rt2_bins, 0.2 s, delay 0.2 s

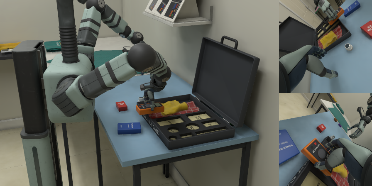R 367 53 888, -5 -2 -100, -27 96 0, 52, tips 13 6 105, 17 71 106, 3 71 105, -11 71 102. L 383 369 924, 0 -1 -100, -57 82 -1, 66, tips 13 0 105, 17 -79 105, 3 -79 105, -11 -79 102. Base. Camera 258 -1296 1484, 5 93 -37, 100 -6 -2

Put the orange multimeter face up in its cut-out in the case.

0 148 116 128 128 128 128 137 128 128 128 128 128 128 128 128 128 128 128 128 128 128 128 128 128 128 47 128 128 128 128 128 128 128 128 128 128 128 128 128 128 128
